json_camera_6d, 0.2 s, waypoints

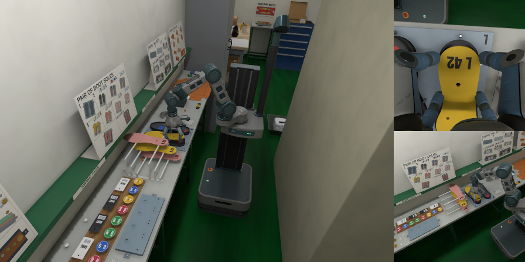R -142 33 1611, 5 83 55, -80 36 -48, 92, tips 0 -56 157, 56 0 157, 0 56 158, -55 0 158. Base. Camera 1855, 5 -82 -56
{"arm": {"position": [-0.142, 0.033, 1.611], "rotation": [0.599, 0.419, -0.682, -0.800, 0.364, -0.478], "gripper": 0.092, "thumb": [0.000, -0.056, 0.157], "index": [0.056, 0.000, 0.157], "middle": [0.000, 0.056, 0.158], "ring": [-0.055, 0.000, 0.158]}, "base": [0.000, 0.000, 0.000]}

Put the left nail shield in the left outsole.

{"arm": {"position": [-0.143, 0.033, 1.611], "rotation": [0.599, 0.420, -0.682, -0.800, 0.362, -0.479], "gripper": 0.077, "thumb": [0.000, -0.050, 0.157], "index": [0.048, -0.001, 0.156], "middle": [0.000, 0.047, 0.157], "ring": [-0.047, -0.001, 0.157]}, "base": [0.000, 0.000, 0.000]}
